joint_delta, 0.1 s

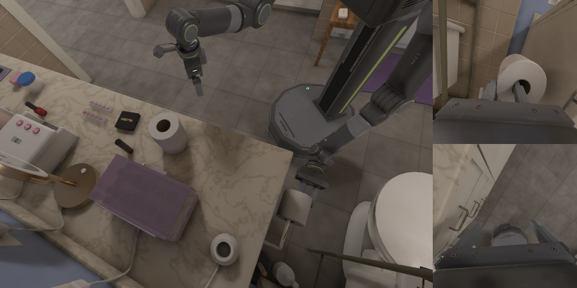R joints 60 -13 58 -5 -115 28, 632 -19 887, 2 -8 -100, -13 -99 7, 110. L joints -6 9 57 -118 -52 153, 424 468 617, 71 70 0, 69 -70 17, 35. Torso joints 661. Camera 674 502 1432, -3 -43 -90, -93 35 -13

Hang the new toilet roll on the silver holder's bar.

L533522455507503520497
